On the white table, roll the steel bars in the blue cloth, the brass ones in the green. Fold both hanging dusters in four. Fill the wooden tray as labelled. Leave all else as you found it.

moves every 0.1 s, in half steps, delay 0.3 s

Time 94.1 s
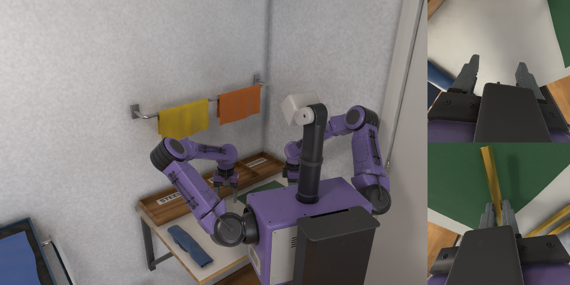C527 R577743589500600500502500600014e626635547 L504727558499600500598501482065e458637496

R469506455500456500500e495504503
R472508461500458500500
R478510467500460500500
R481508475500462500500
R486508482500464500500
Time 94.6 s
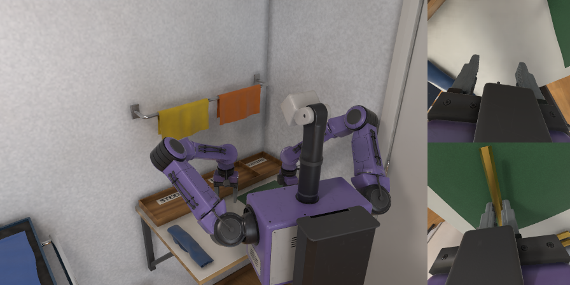C527 R571745580500600500472500596014e626636547 L504727558500600501598501482065e458638497

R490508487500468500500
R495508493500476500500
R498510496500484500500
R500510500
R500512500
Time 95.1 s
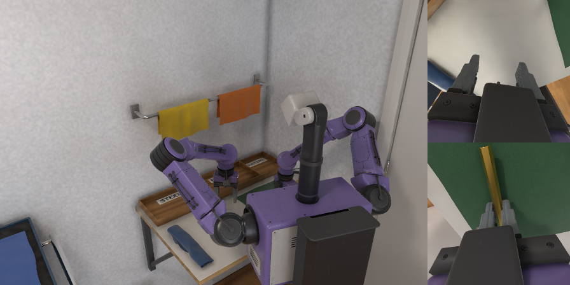C527 R568747576500600500446500584014e625637549 L504727558500600501598501482065e458638496

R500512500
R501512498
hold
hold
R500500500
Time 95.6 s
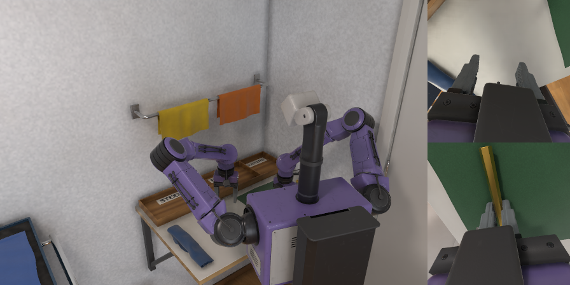C527 R568750576500600500443500582014e625639550 L504727558500600501598501482065e458638496

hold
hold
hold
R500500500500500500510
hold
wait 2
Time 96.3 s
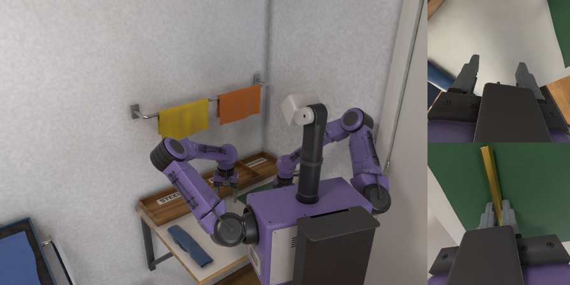C527 R568751576500600500444500583024e624639550 L504727558500600501598501482065e458638496

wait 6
R501488498
R501476498
R500468500
R500470500500502500500
R500478500500510500500
R502484501502522501500
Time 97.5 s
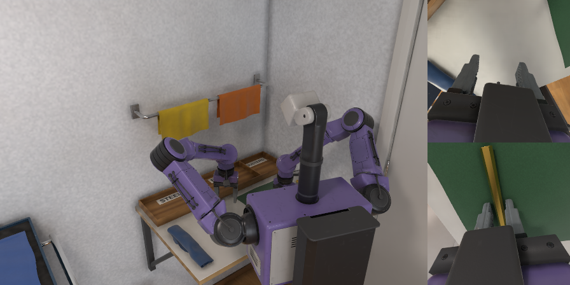C527 R568748576500600500444500583024e625638549 L504727558500600501598501482065e458638496

R505488504502530501500
R508490506501534498500
R511490511501536498500
R513492513501538498500
R518492516503538500500e502490491
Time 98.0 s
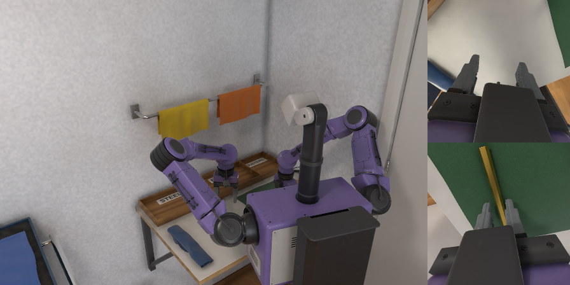C527 R568744576500600501454499589024e625635546 L504727558500600501598501482065e458638496

R521492519501540498500
R524492521501540498500
R527492524501542498500
R529492528503542500500
R532492530503542500500
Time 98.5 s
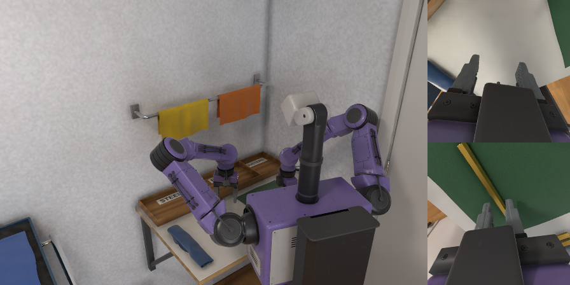C527 R572742579501600502482499598024e625632544 L504727558499600501598501482065e458637496

R535494533503544500500
R540494534501546498500
R542496538501548498500
R543496539503548500500
R545498540503548500500
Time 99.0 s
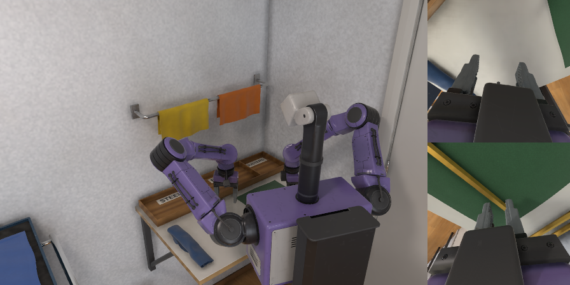C527 R578741585502600503510497599024e625631543 L504727558500600501598501482065e458637497

R545496540503548500500
R544498537501546498500
R541498535501544498500
R540502534502538497500
R537504534504532498500
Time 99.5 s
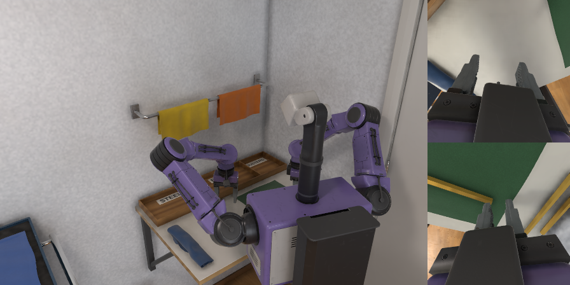C527 R587740593503600503543496590024e625630542 L504727558500600501598501482065e458637496

R537510534504528498500
R537512534504526498500
R538516532504524498500
R537516531505522497500e503514512
R535518530504522498500e505516514
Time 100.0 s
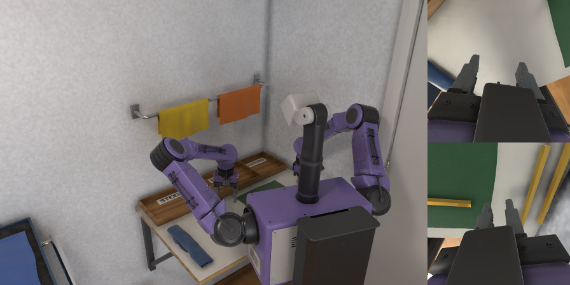C527 R595741600505600504565494576024e625632544 L504727558500600501598501482065e458637496

R533516529504520498500
R533518529504520498500
R530516526504516498500
R521512519504512498500
R511506509501506498500
